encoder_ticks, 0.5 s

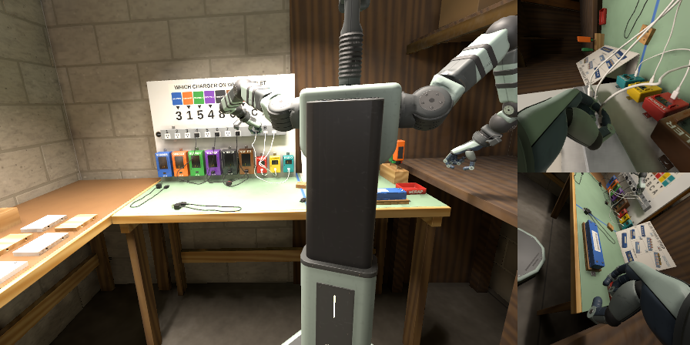R joints 152 36 -46 117 -37 -34 -103, 332 -379 174, 0 0 -100, 42 91 0, 14, tips 14 21 90, 14 58 91, 5 37 62, -9 33 55. L joints 128 48 -27 51 -64 -35 -84, 559 531 280, 58 21 -79, -33 94 0, 0, tips 16 -35 89, 17 -41 90, 6 -38 53, -8 -35 48. Torso joints 829. Base. Camera -820 -64 447, 89 38 -25, 38 -92 -5
3779,2452,1528,3377,1631,1664,872,14,14,21,90,14,58,91,5,37,62,-9,33,55,3507,2589,1741,2624,1321,1652,1088,0,16,-35,89,17,-41,90,6,-38,53,-8,-35,48,829,0,0,2048

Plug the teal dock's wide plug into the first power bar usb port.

3776,2452,1534,3375,1633,1665,877,14,14,20,91,14,58,91,5,37,62,-9,33,55,3469,2607,1806,2562,1334,1614,1104,1,19,-55,74,22,-21,71,6,-38,53,-9,-35,47,829,0,0,2048
